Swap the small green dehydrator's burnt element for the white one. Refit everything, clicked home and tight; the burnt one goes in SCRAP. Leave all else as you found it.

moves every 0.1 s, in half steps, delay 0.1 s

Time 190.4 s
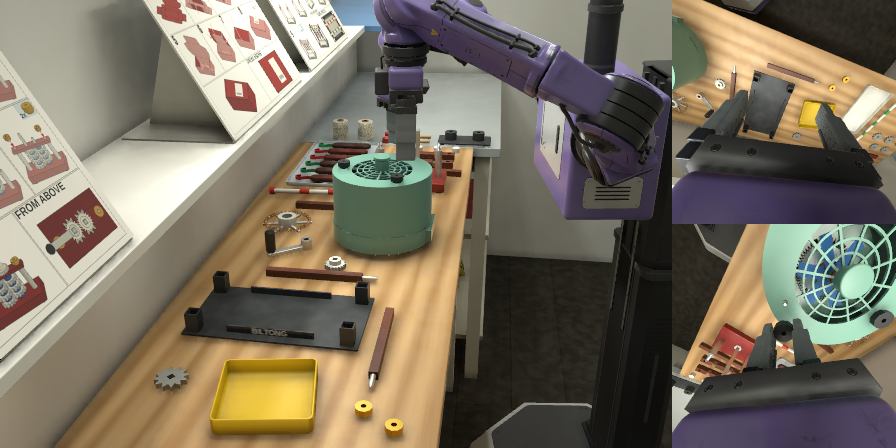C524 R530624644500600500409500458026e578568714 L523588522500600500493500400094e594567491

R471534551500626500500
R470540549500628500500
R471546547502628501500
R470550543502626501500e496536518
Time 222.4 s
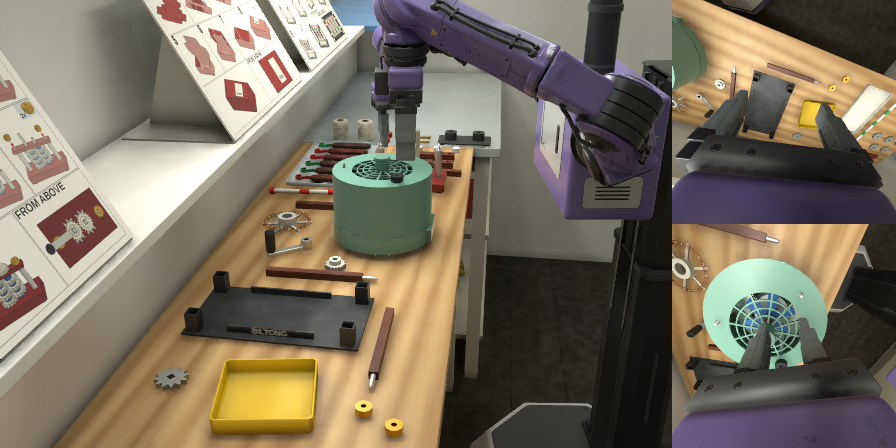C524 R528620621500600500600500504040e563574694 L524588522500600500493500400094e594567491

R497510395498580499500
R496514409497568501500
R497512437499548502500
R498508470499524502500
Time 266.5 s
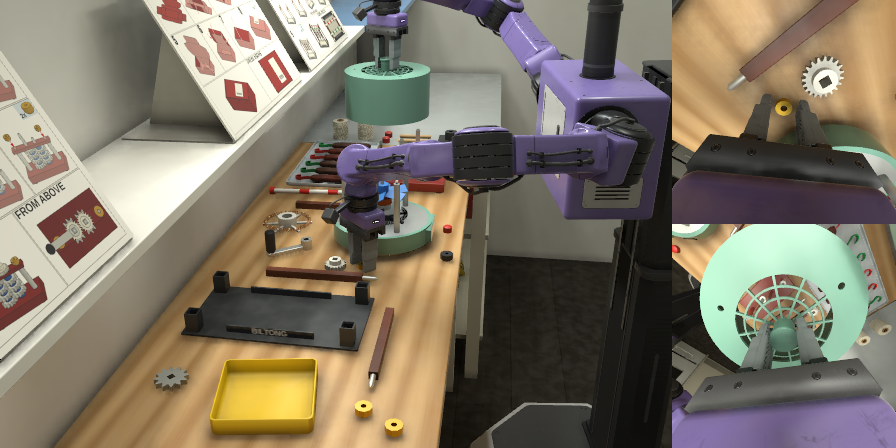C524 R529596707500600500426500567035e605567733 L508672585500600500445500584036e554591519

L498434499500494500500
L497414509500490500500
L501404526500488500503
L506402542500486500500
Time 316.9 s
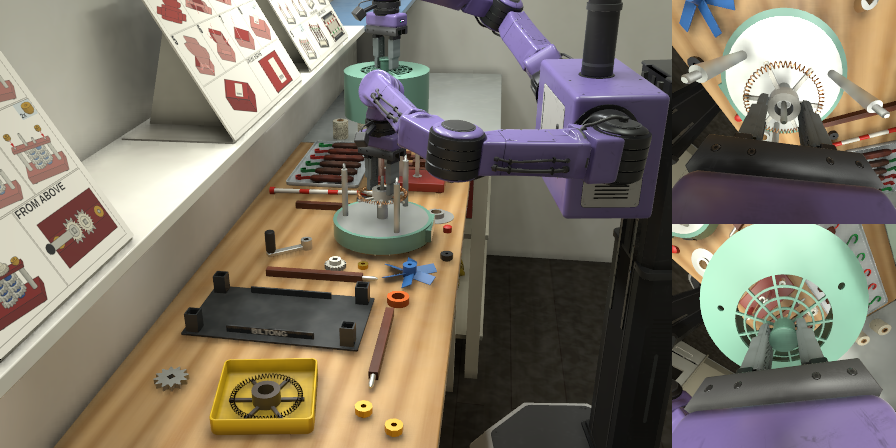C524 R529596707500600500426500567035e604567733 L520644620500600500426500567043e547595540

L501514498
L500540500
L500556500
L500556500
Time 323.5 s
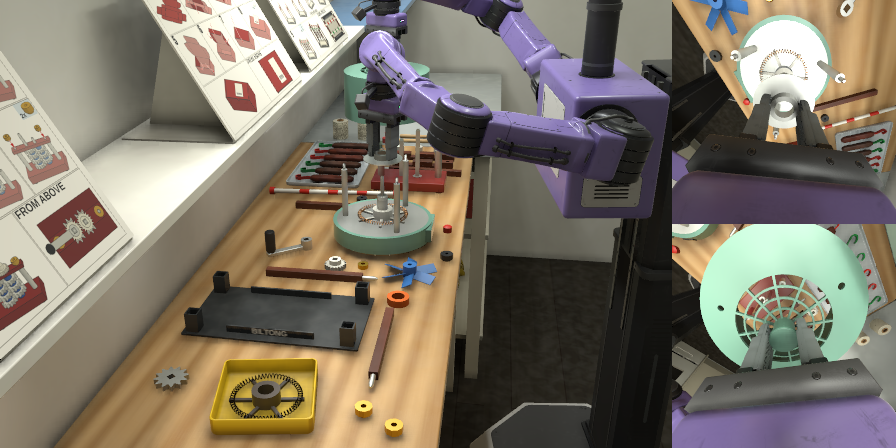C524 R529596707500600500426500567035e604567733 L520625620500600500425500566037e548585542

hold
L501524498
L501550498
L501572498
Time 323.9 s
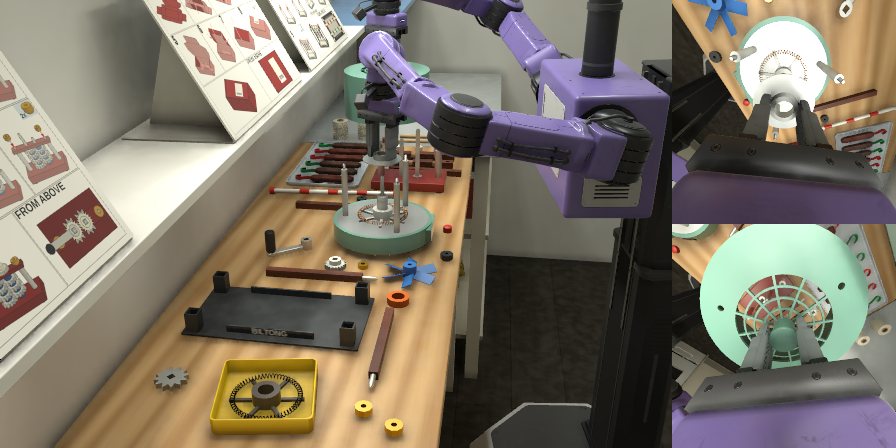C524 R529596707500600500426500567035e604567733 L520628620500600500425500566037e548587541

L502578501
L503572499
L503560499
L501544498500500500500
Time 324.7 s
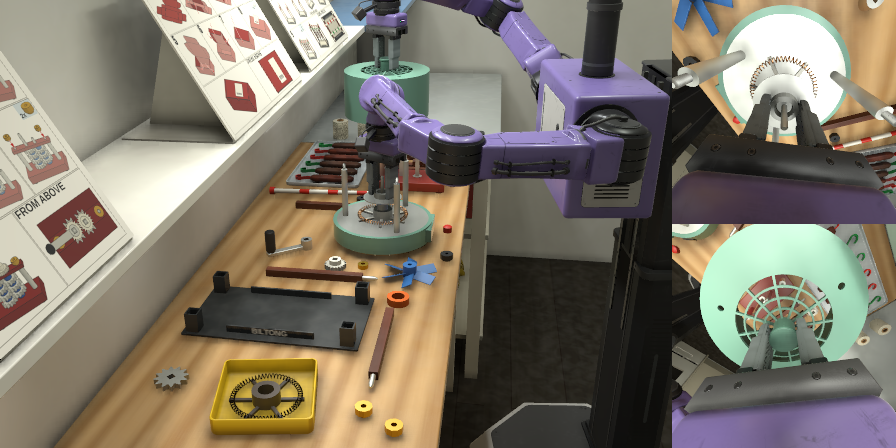C524 R529596707500600500426500567035e604567733 L520647620500600500425500566037e546598540

hold
L501512498
L501526498
L503532499
L503528499
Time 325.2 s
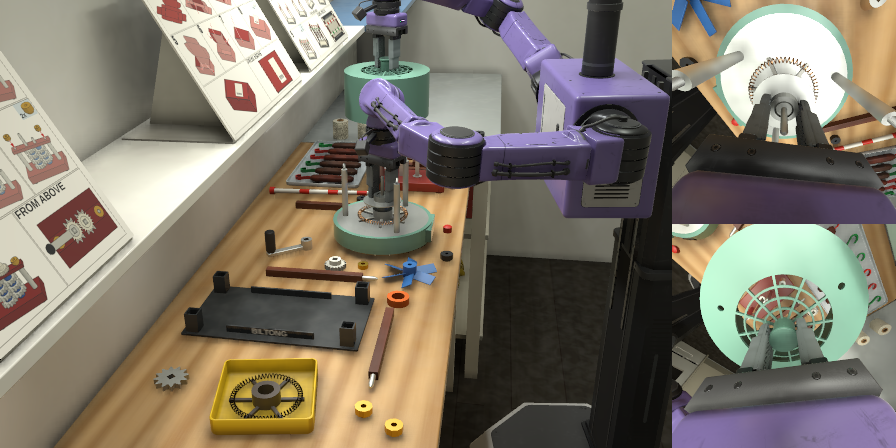C524 R529596707500600500426500567035e604567733 L520651620500600500425500566037e546600540

L500516500
hold
hold
L503500499
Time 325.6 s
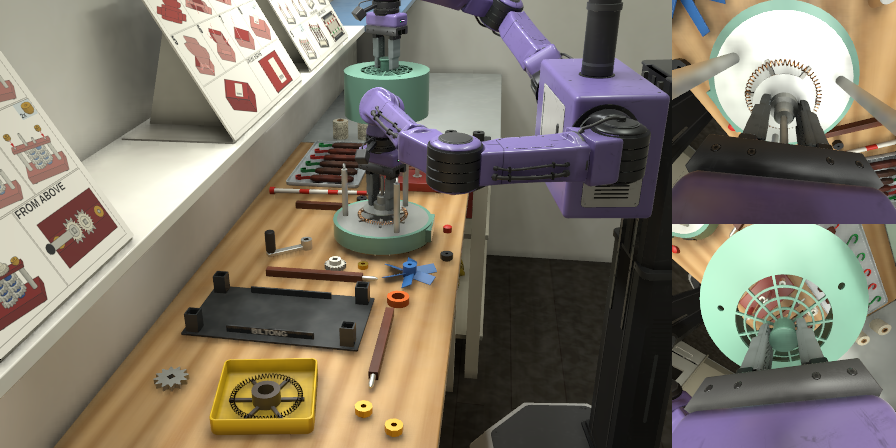C524 R529596707500600500426500567035e604567733 L520653620500600500425500566037e546601540

hold
L501500498500500500515
hold
hold
hold
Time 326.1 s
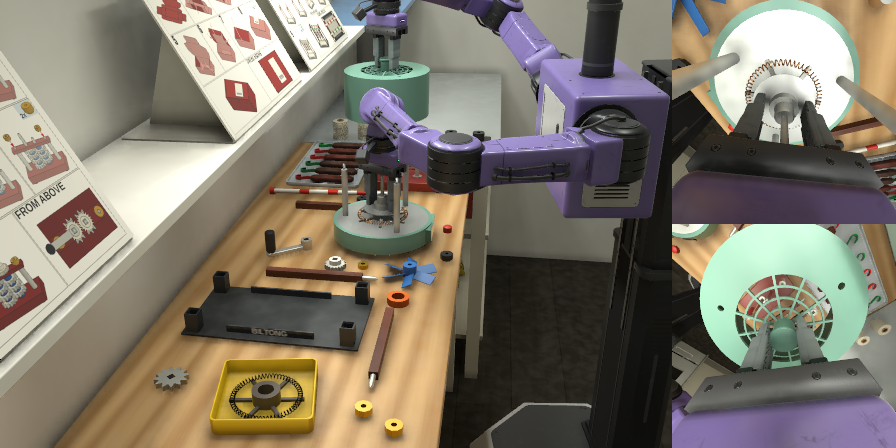C524 R529596707500600500426500567035e604567733 L520654620500600500425500566052e546601540

L502484501
L502456501
L501424498
L501400496
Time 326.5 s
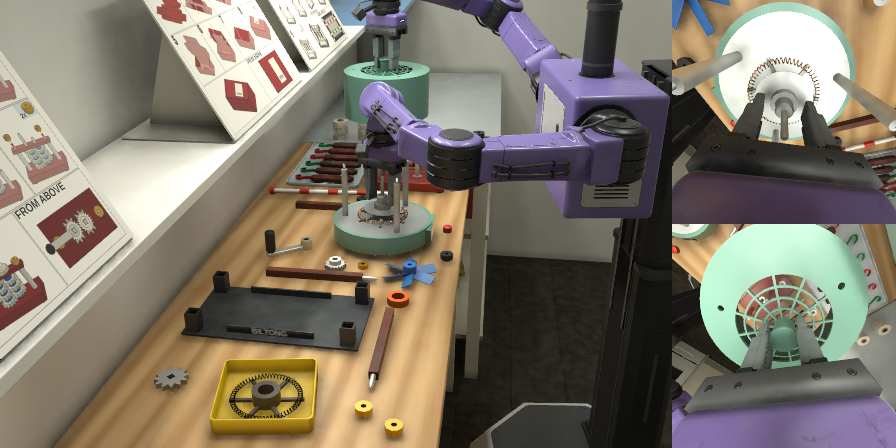C524 R529596707500600500426500567035e604567733 L520646620500600500425500566052e547597540

L503394480
L508400454
L512428424
L514462401
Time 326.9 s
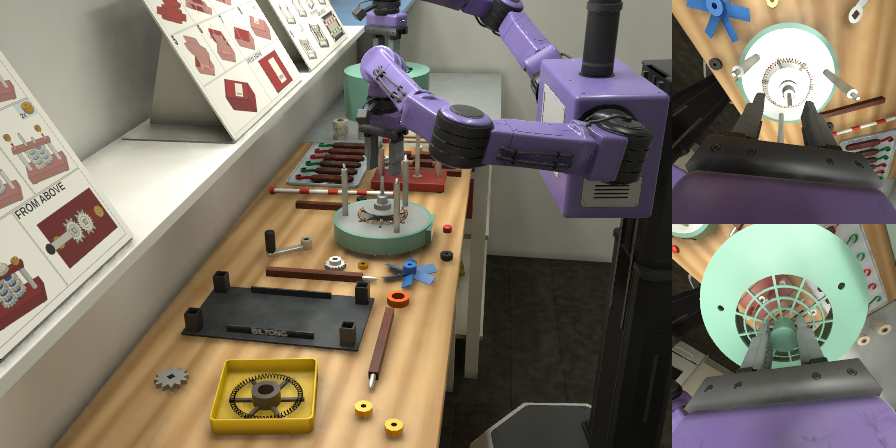C524 R529596708500600500426500567035e604567733 L521628613499600500425499566052e549587534

L511500389
L507530388
L505554394499500497503
L504564398e543542413
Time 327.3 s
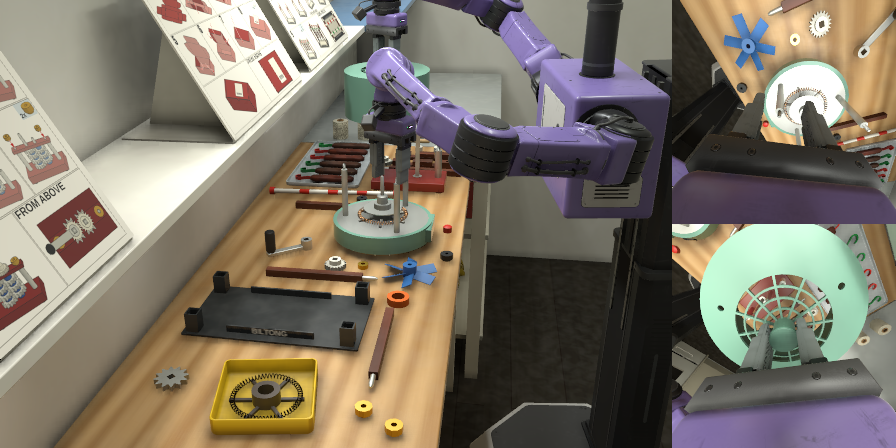C524 R529596707500600500426500567035e604567733 L523631592500600501425499566055e556589515

L503570399
L503570401
L502570403
L502570403
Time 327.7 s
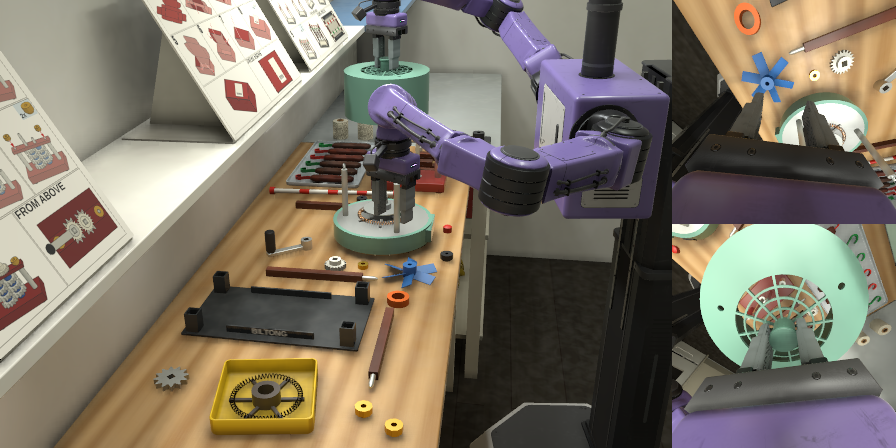C524 R529596707500600500426500567035e604567733 L523645573500600501425500567055e565597500

L501570405
L501570405
L501564411
L501556424
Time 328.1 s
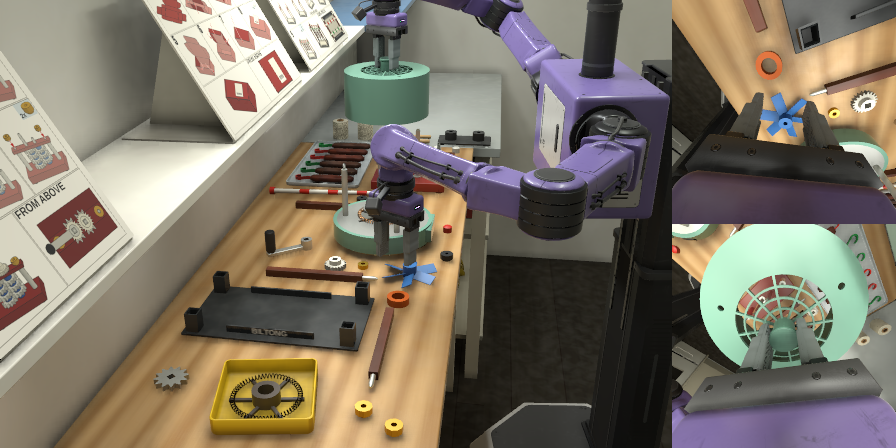C524 R529596707500600500426500567035e604567733 L523658555501600500425500567055e577601490

L502540446
L501520473
hold
hold
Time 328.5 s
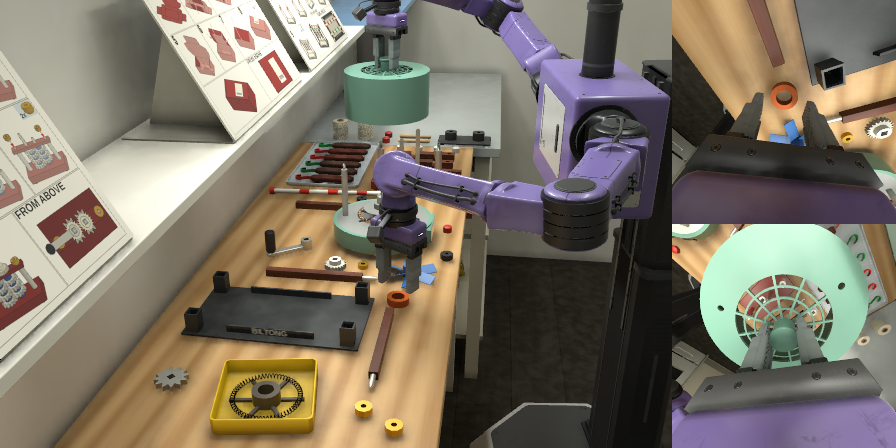C524 R529596707500600500426500567035e604567733 L523664548500600500425500567055e581603488

L500514500
L501530498499502502500
L501542498
L501540498
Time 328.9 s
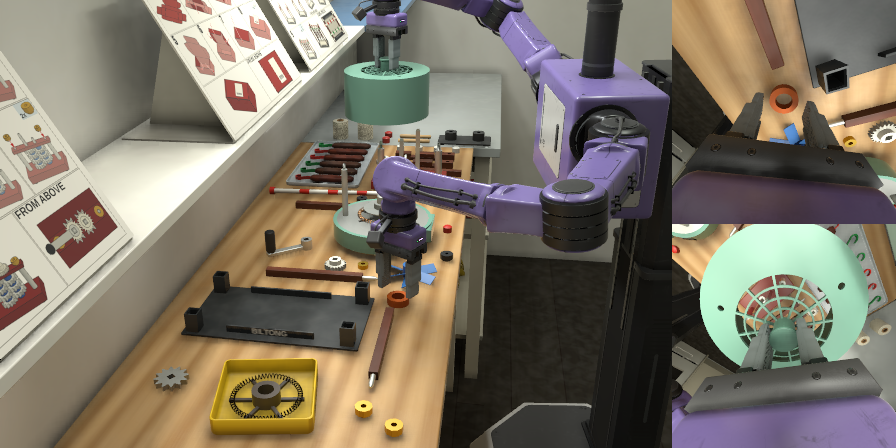C524 R529596707500600500426500567035e604567733 L523668548500600500426500567055e581604488

L500528500
hold
hold
L502500501
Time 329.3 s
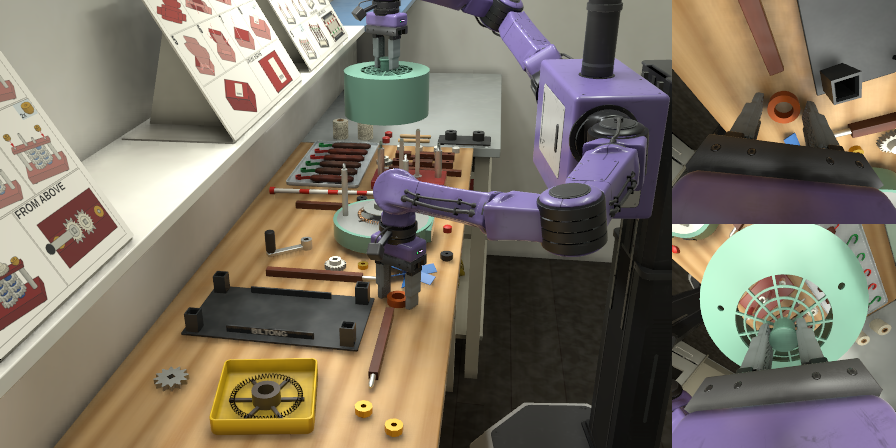C524 R529596707500600500426500567035e604567733 L523672548500600500426500567055e581605488

L500500500500500500460
L500500500500500500460
L500500500500500500460
L503500499500500500490
L502486501500500500490
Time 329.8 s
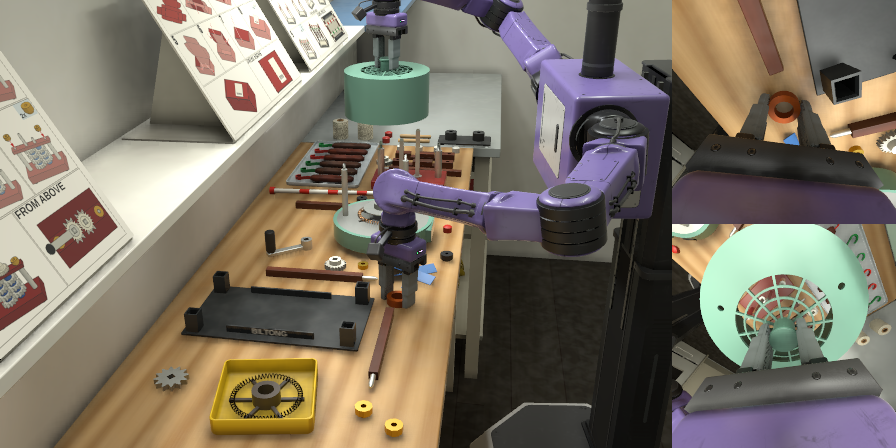C524 R529596707500600500426500567035e604567733 L523672548500600500426500567041e581605488

L500460500500500500490
L497434516
L494420540e471482517
L489422568e450484533
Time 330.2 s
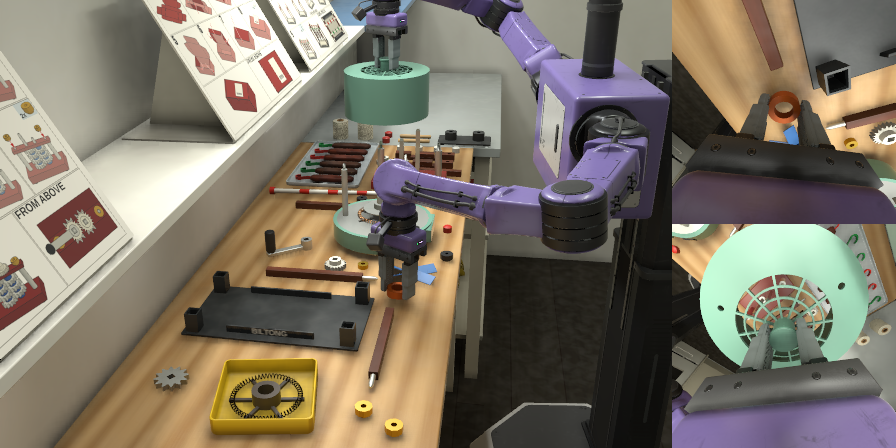C524 R529596707500600500426500567035e604567733 L523664550500600500426500567041e579602489

L487430586e437482548
L485440597e431484557
L484444600e434480562
L483450602
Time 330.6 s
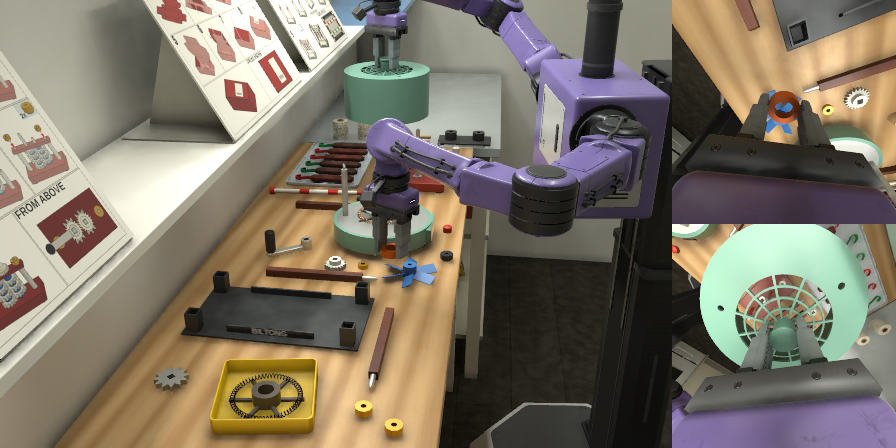C524 R529596707500600500426500567035e604567733 L520650566500600499426500567041e566599499

L485450603
L487450604
L487452604
L491452603
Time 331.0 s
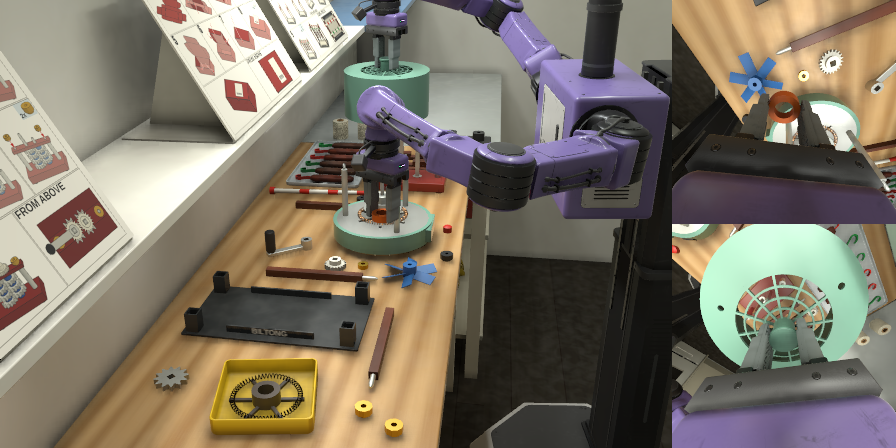C524 R529596707500600500426500567035e604567733 L517641586500600499426501567041e555593515

L497452605
L506452604502498501500
L513454602
L519458591
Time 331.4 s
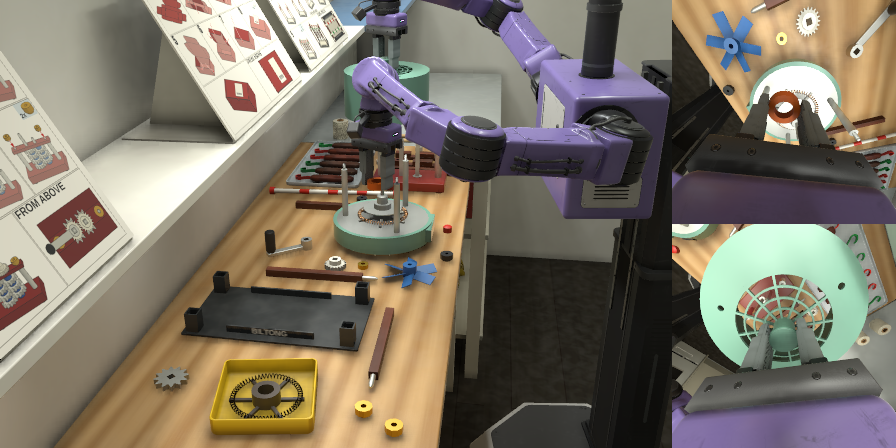C524 R529596707500600500426500567035e604567733 L517632606500600499425501567041e549588532

L520464577
L514474551
L508486524
hold
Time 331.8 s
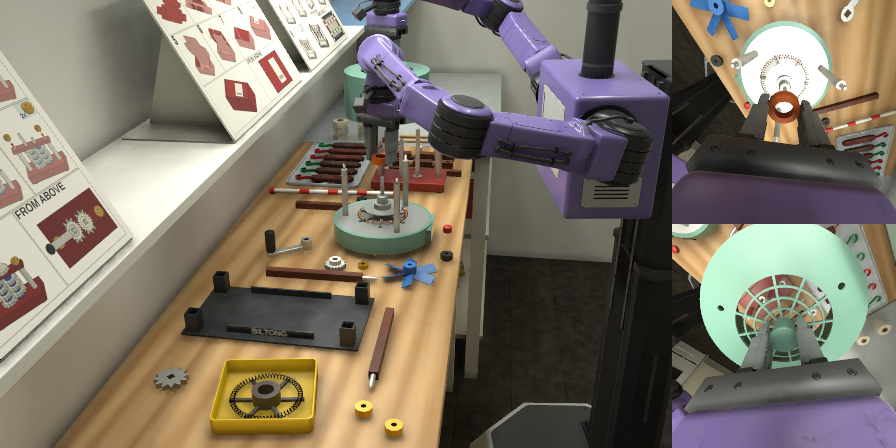C524 R529596707500600500426500567035e604567733 L520626620500600500425500566041e548585542

L501500498
hold
L500504500
L500524500
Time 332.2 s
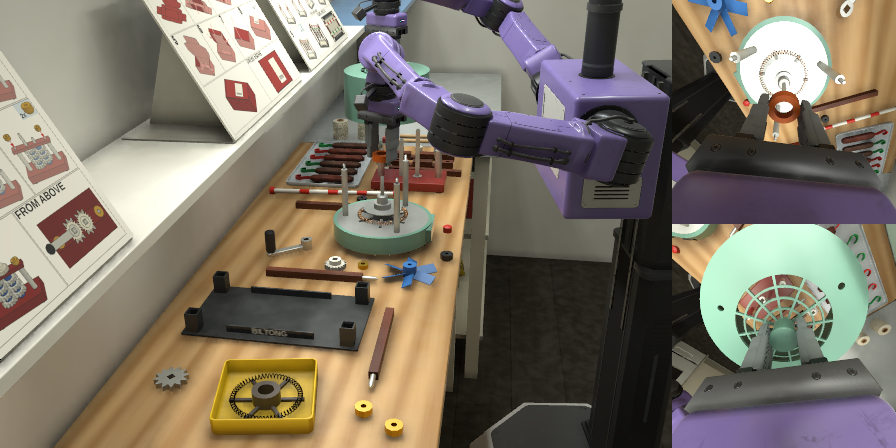C524 R529596707500600500426500567035e604567733 L520625620500600500425500566041e548585542

L501548498
L501570498
L501578498
L501572498
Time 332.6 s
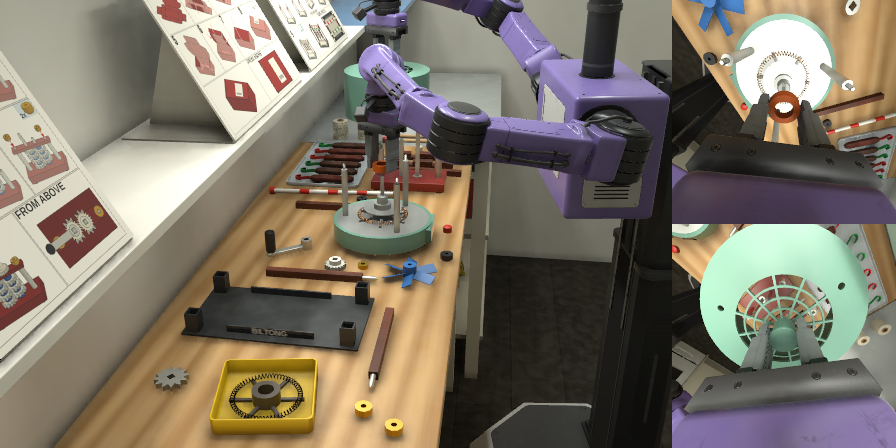C524 R529596707500600500426500567035e604567733 L520635620500600500425500567041e547592541

L501560498
L501544498
L500532500
L502518501
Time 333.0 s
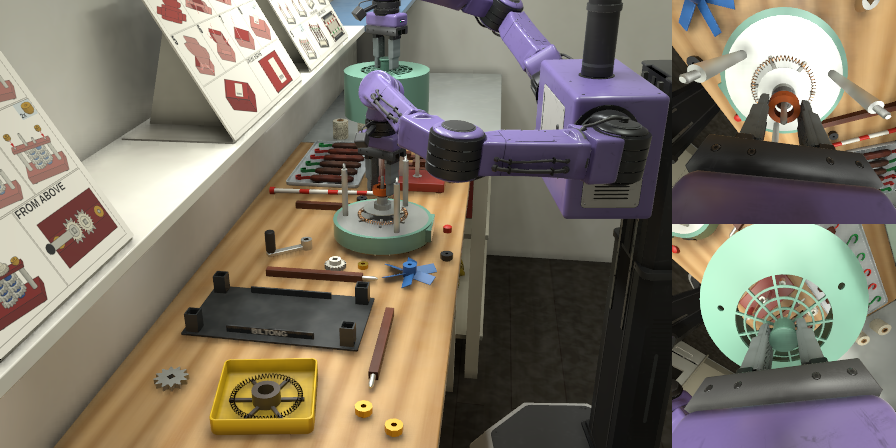C524 R529596707500600500426500567035e604567733 L520646620500600500425500566041e547597540

hold
hold
L501498498
hold
hold
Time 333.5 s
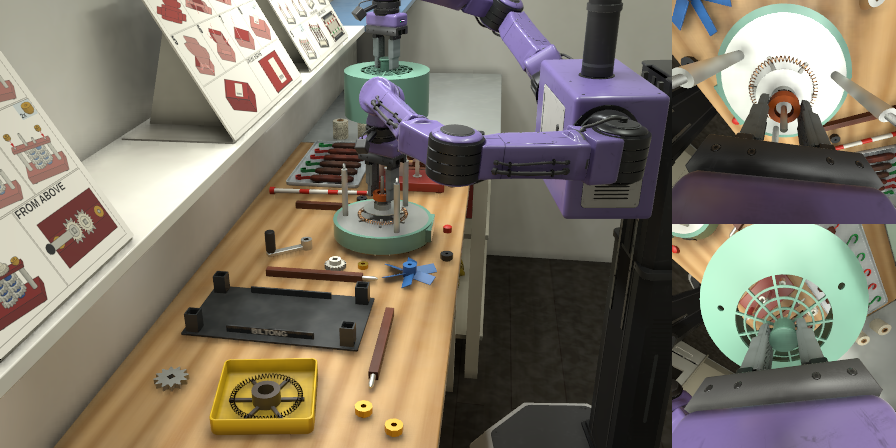C524 R529596707500600500426500567035e604567733 L520648620500600500425500567041e546597540

L501508498
L500516500
L500520500e498522499
L500520500e497520501
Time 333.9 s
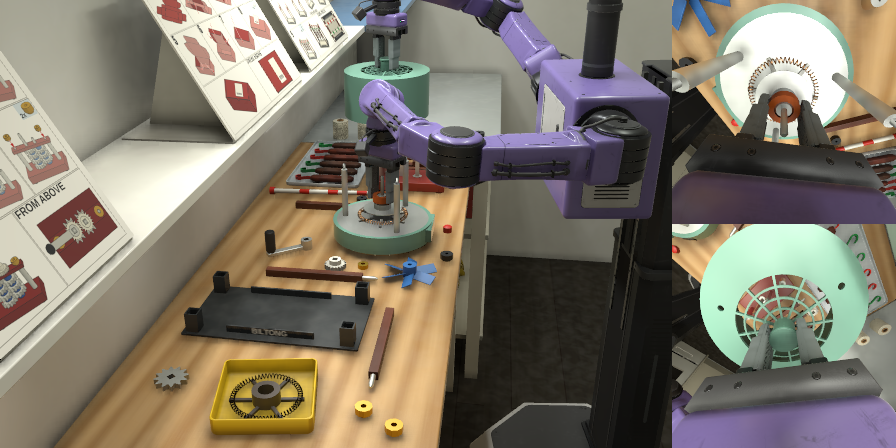C524 R529596707500600500426500567035e604567733 L520650620500600500425500567041e546599540

L503522499
L503528499
L503530499
hold
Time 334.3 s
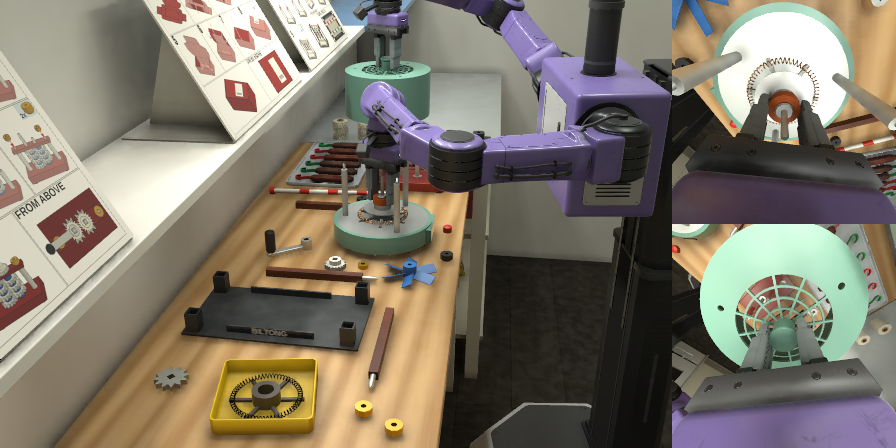C524 R529596707500600500426500567035e604566733 L520650620499600500425499566041e546600540

hold
L501516498
L501506498
L501500498
L501496498
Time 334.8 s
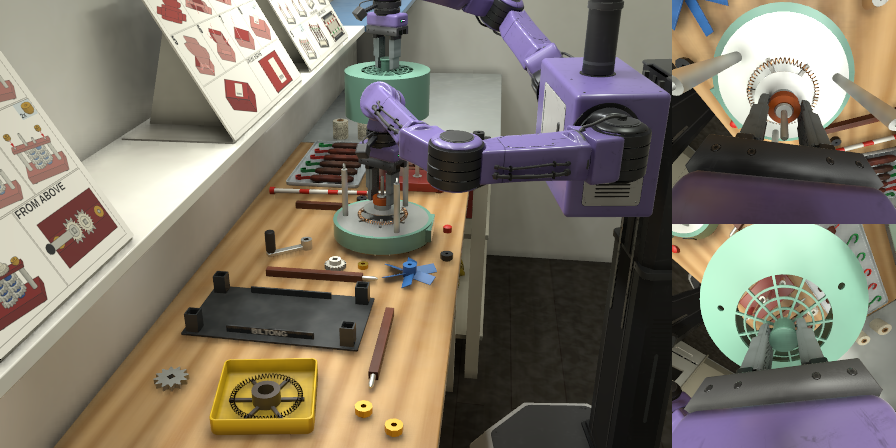C524 R529596707500600500426500567035e604567733 L520651620499600500425499566041e546600540

L501494498
hold
hold
L500494500499502497515
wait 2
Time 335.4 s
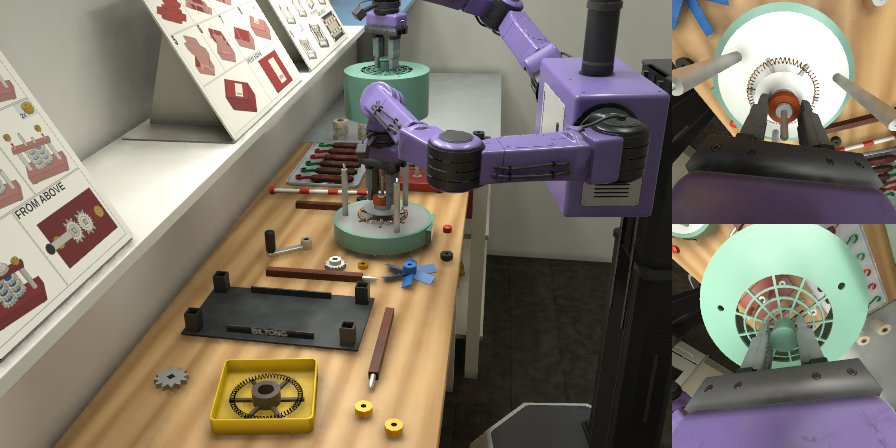C524 R529596707500600500426500567035e604566733 L520650620500600500426499567056e546600540

L503500499500500500500
L503486499
L501460498
L501428496
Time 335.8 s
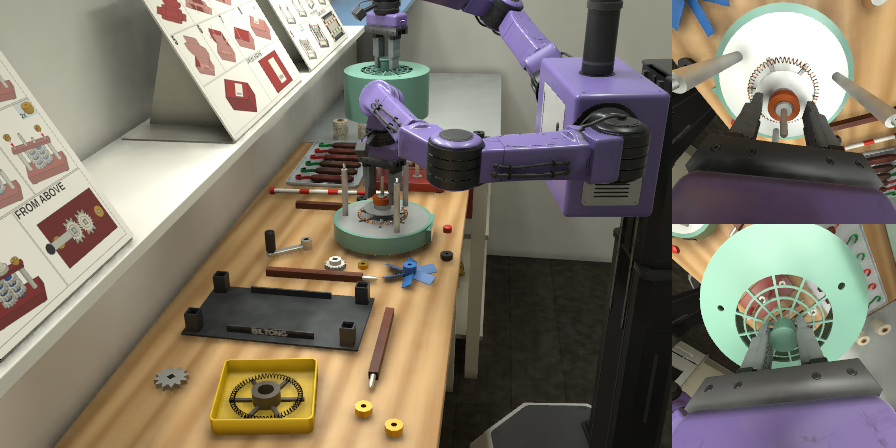C524 R529596707500600500426500567035e604566733 L520648620500600500426500567056e546598540

L504406489
L511402470500500500496
L518414443
L521448416500500500493
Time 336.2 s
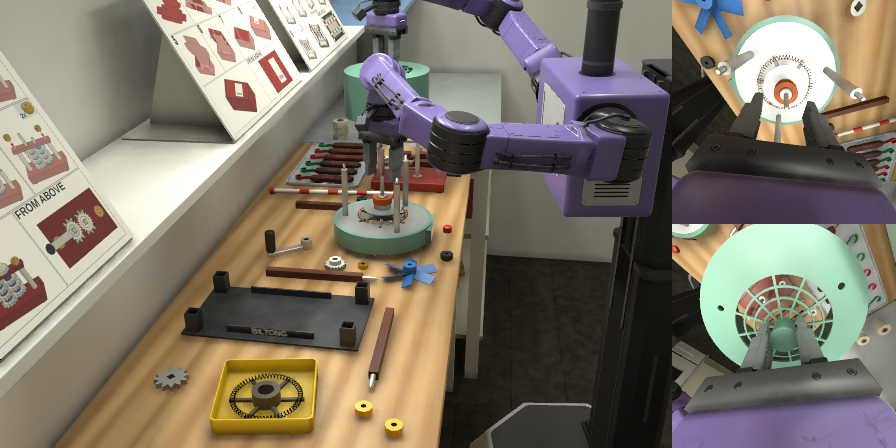C524 R529596707500600500426500567035e604566733 L521631617500600500426499567052e548588536

L517490398
L511532396
L508562403
L509580414499500497496
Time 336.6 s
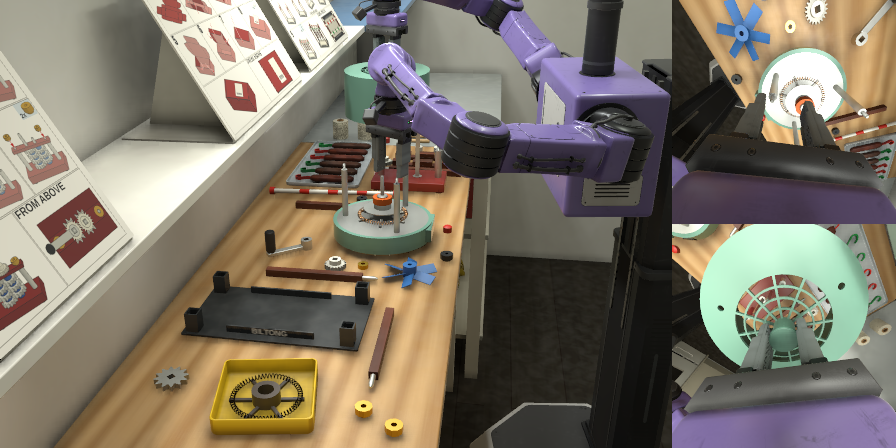C524 R529596707500600500426500567035e604566733 L524630598499600501426499567049e554590518

L514588422
L521590427498500499500
L527588429
L529582436498500499497
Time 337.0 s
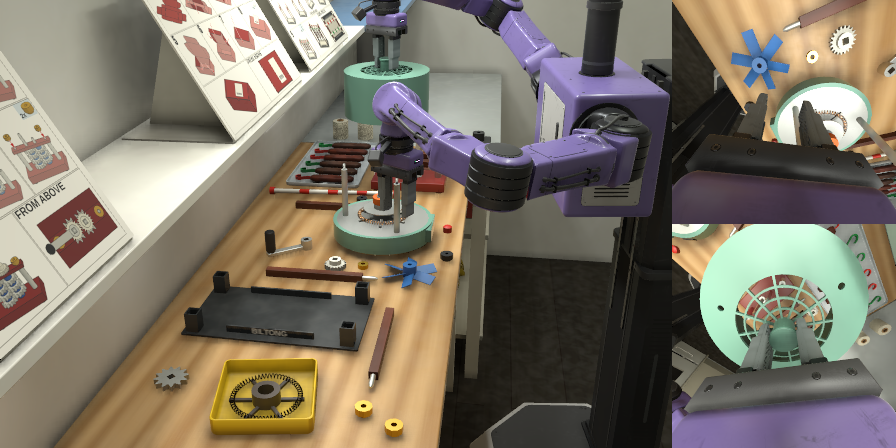C524 R529596707500600500426500567035e604566733 L527647583500600500426499567045e562599505

L525572447
L519550464
L509526482
hold
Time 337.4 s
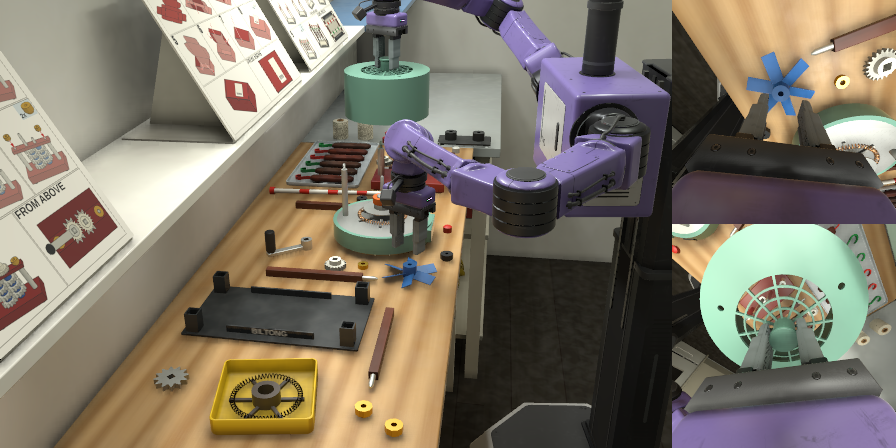C524 R529596707500600500426500567035e604566733 L531659574500600500426500567042e567603498

hold
hold
L503514499
L503530499e503522497
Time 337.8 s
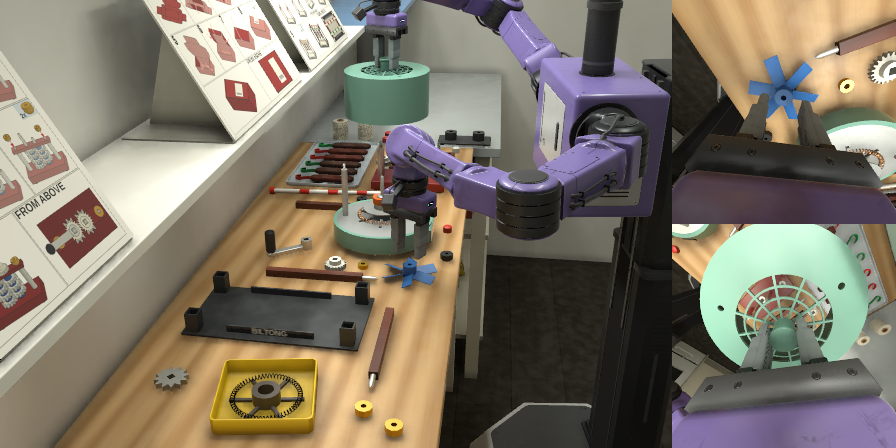C524 R529596707500600500426500567035e604566733 L531660574500600500426500567042e567603498

L503542499e503528499
L500540500e499520502
L500526500
L500512500
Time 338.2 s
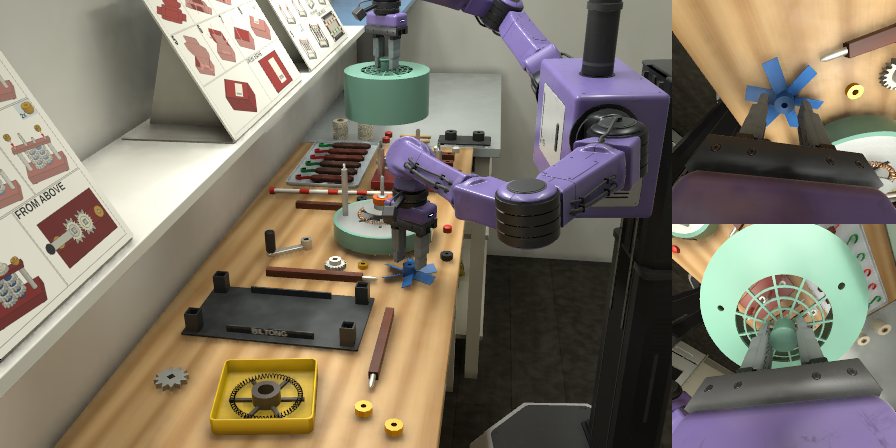C524 R529596707500600500426500567035e604567733 L531667574500600500426500567042e567607499

hold
hold
L502500501502500501460
L502500501502500501460
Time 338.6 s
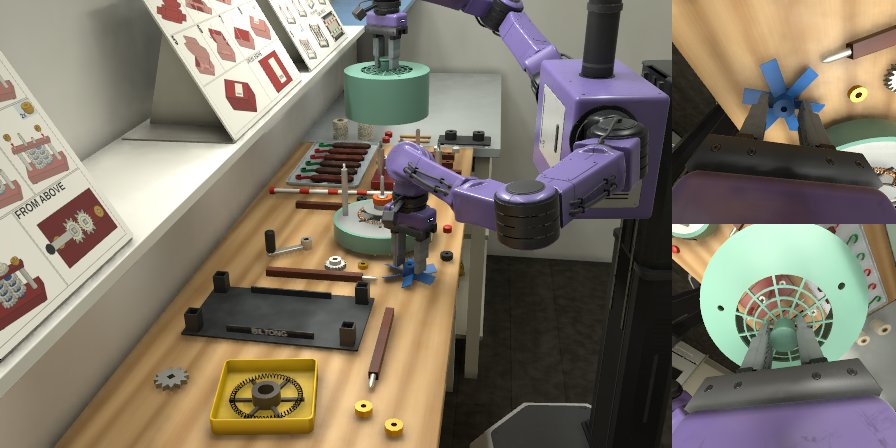C524 R529596707500600500426500567035e604567733 L531668574500600500426500567033e567607498

L500500500500500500467
L501500498
L501496498
L500470500
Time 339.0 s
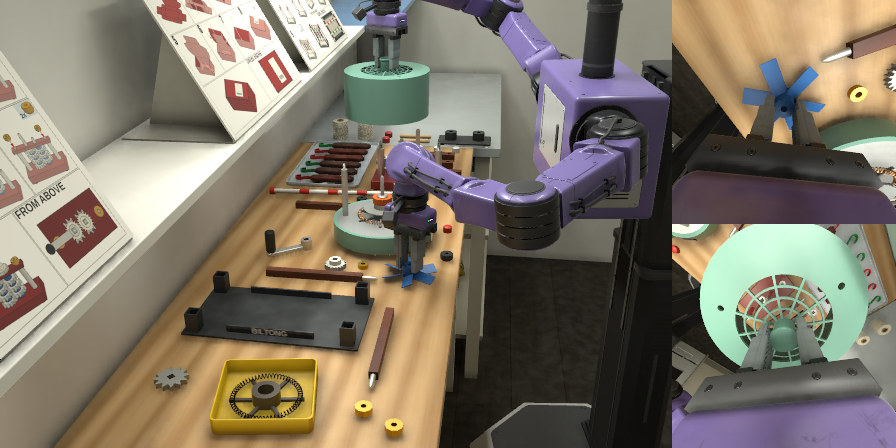C524 R529596707500600500426500567035e604567733 L531668574500600500426500567027e568607498

L499440502
L496408505
L495390509
L491380514
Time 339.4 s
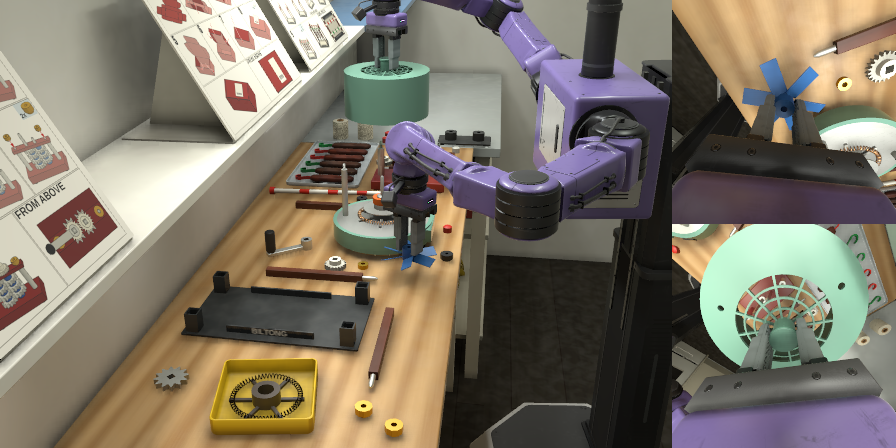C524 R529596707500600500426500567035e604567733 L530653575500600500426500567027e567601499

L489380519
L486382527
L485386537
L482404557
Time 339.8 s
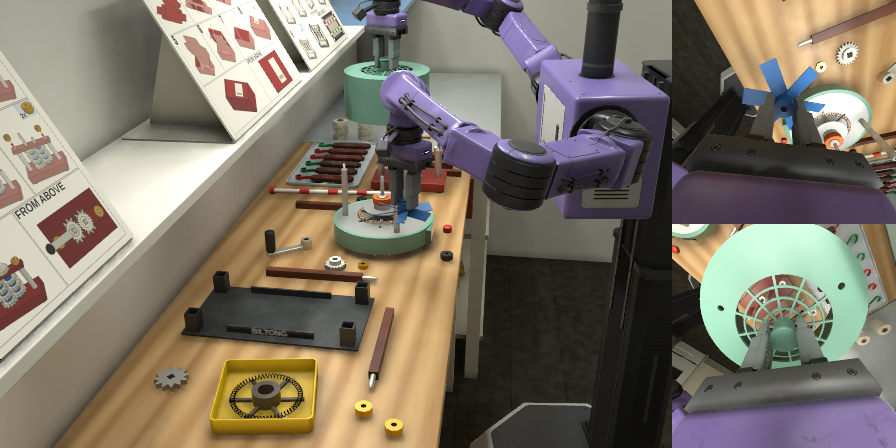C524 R529596707500600500426500567035e604567733 L528630580500600500426500567027e563590505

L482426581e454464577
L481456603e448478594
L479482615e452486602
L477500619
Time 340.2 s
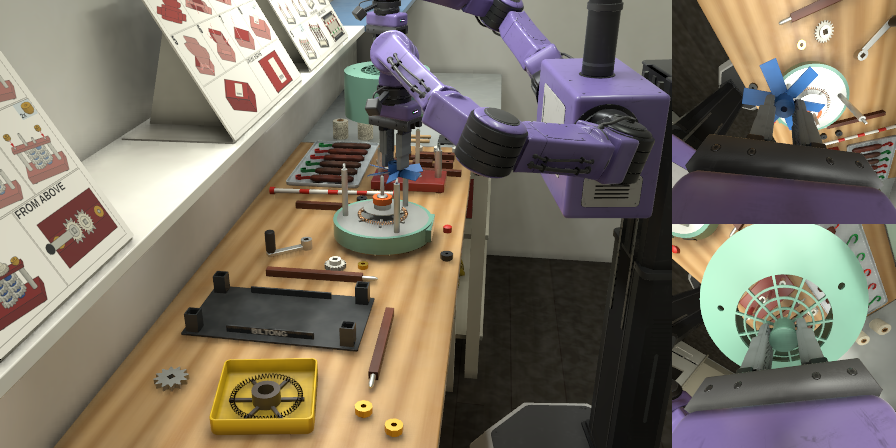C524 R529596707500600500426500567035e604567733 L524620598501600499426501567027e554584522

L479508615
L484510600
L487512580
L492508546
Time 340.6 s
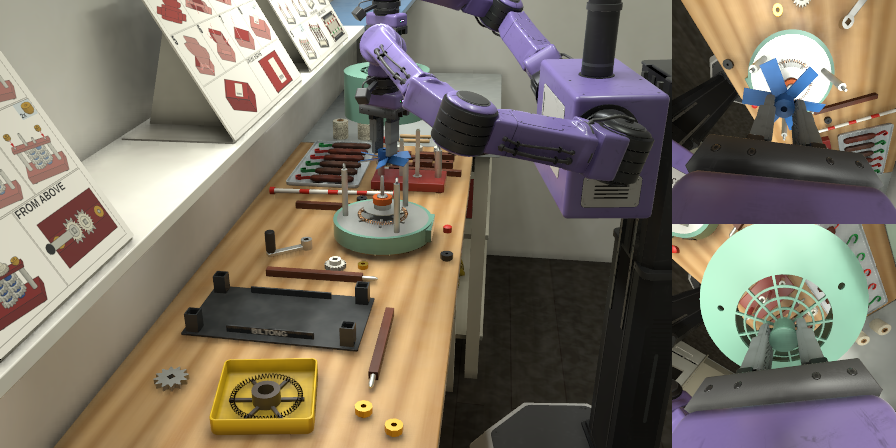C524 R529596707500600500426500567035e604567733 L521621618501600499426501567027e549583541

hold
hold
hold
L501500498
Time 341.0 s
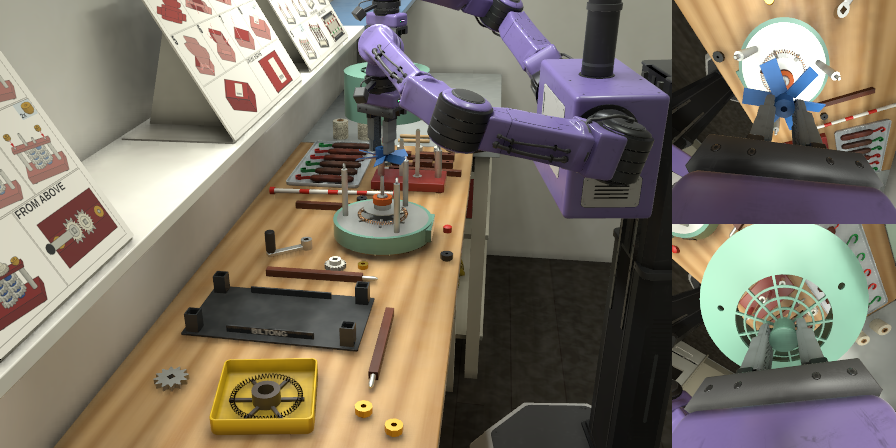C524 R529596707500600500426500567035e604567733 L520622620500600500426500567027e548583542

hold
L500504500
L500520500
L502536501
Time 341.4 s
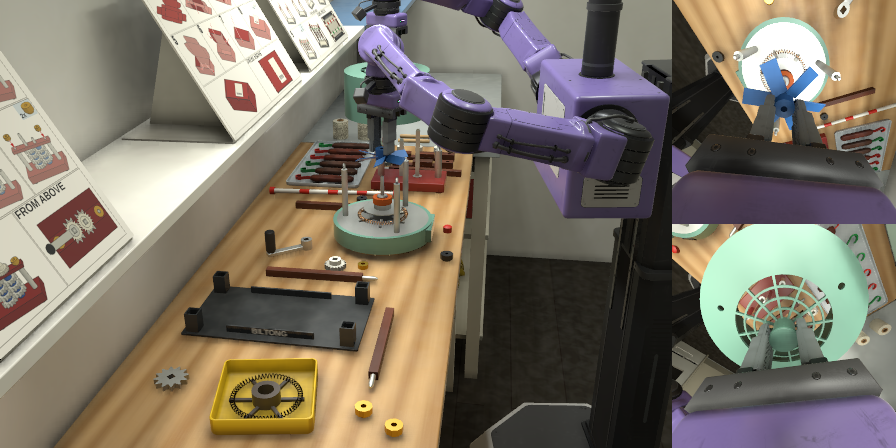C524 R529596707500600500426500567035e604567733 L520623620500600500426500567027e548584542

L502544501
L500542500
L501536498
L503528499
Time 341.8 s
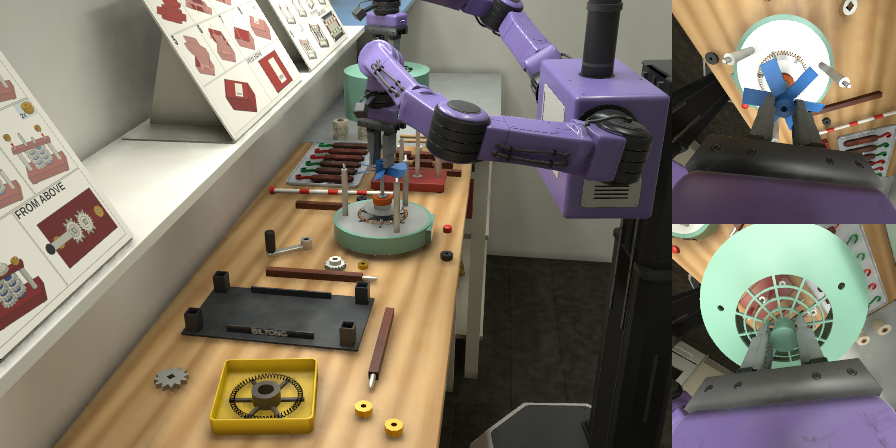C524 R529596707500600500426500567035e604567733 L520631620500600500426500567027e547589542

hold
L500506500
L500500500
hold
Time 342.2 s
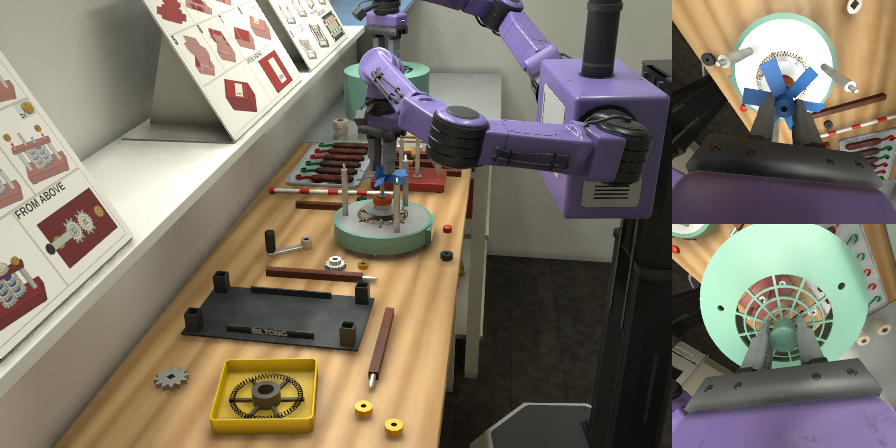C524 R529596707500600500426500567035e604567733 L520633620500600500426500567027e547590541

hold
L503520499
L503540499
L500550500
L500542500
